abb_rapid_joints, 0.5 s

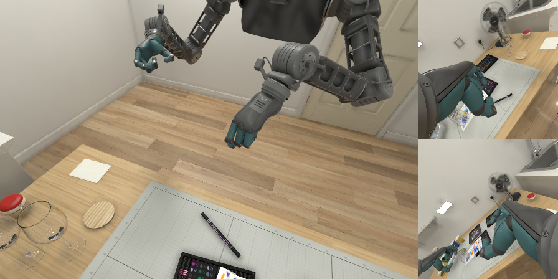R joints 10 28 0 120 53 -54 70, 574 -191 396, 32 90 -28, 93 -36 -11, 26, tips 16 18 107, 17 75 108, 6 44 74, -10 40 66. L joints 49 26 -41 91 37 -77 25, 649 123 296, 2 -5 -100, -96 27 -4, 20, tips 17 -23 106, 17 -71 108, 6 -44 74, -10 -40 66. Torso joints 430. Base. Camera 1024 237 653, -65 -36 -67, -51 86 3
T_ROB_R: MoveAbsJ [9.5,28.2,0.2,119.8,52.8,-53.8,69.6], vmax, fine, tool0;
T_ROB_R: g_MoveTo 26.3;
T_ROB_R: Set_thumb [15.9,18.3,106.8];
T_ROB_R: Set_index [16.5,75.5,107.6];
T_ROB_R: Set_middle [6.0,43.7,74.3];
T_ROB_R: Set_ring [-9.8,40.2,66.2];
T_ROB_L: MoveAbsJ [49.4,26.3,-41.1,91.4,37.2,-76.7,24.8], vmax, fine, tool0;
T_ROB_L: g_MoveTo 19.5;
T_ROB_L: Set_thumb [16.7,-22.6,106.2];
T_ROB_L: Set_index [16.9,-70.7,107.5];
T_ROB_L: Set_middle [6.0,-43.5,74.3];
T_ROB_L: Set_ring [-9.9,-40.5,65.8];
Set_torso [429.5];
Set_base [0.0,0.0,0.0];

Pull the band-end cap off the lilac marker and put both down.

T_ROB_R: MoveAbsJ [28.6,20.5,-11.1,97.1,75.7,-49.7,45.4], vmax, fine, tool0;
T_ROB_R: g_MoveTo 26.1;
T_ROB_R: Set_thumb [16.0,18.6,106.8];
T_ROB_R: Set_index [16.2,75.6,108.3];
T_ROB_R: Set_middle [6.0,43.7,73.7];
T_ROB_R: Set_ring [-9.8,40.4,66.8];
T_ROB_L: MoveAbsJ [61.8,17.6,-49.6,69.3,28.0,-73.5,13.1], vmax, fine, tool0;
T_ROB_L: g_MoveTo 19.4;
T_ROB_L: Set_thumb [16.9,-22.6,106.6];
T_ROB_L: Set_index [17.0,-70.6,107.3];
T_ROB_L: Set_middle [6.0,-43.6,74.8];
T_ROB_L: Set_ring [-9.3,-40.5,66.0];
Set_base [0.0,0.1,0.0];
